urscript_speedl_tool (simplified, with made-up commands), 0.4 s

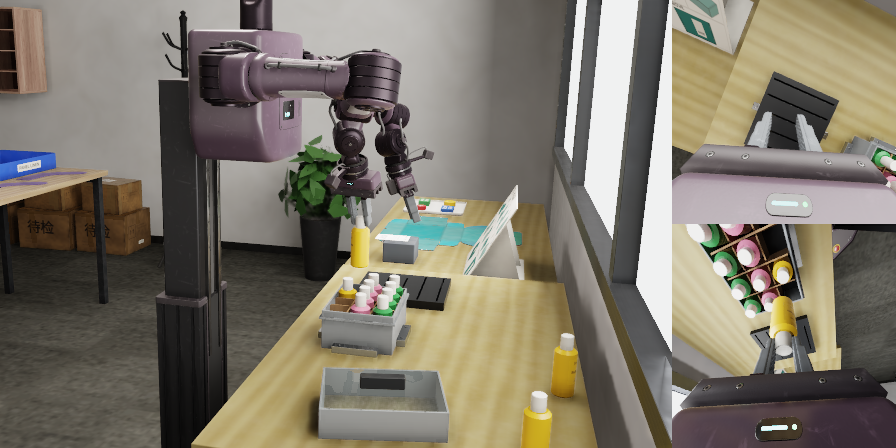R 65 369 1652, 17 94 30, -88 0 48, 23. L 218 416 1912, 34 94 2, 9 -1 -100, 35. Base. Camera 624, 0 23 97, 100 -2 0

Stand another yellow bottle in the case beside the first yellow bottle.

right: speedl(in_tool([0.039, 0.041, 0.095, -0.02, 0.01, -0.06]), a=5)
right: rq_move(214)
left: speedl(in_tool([0.000, 0.000, 0.001, 0.00, 0.00, 0.00]), a=5)
left: rq_move(175)
set_base([0.000, 0.000, 0.000])
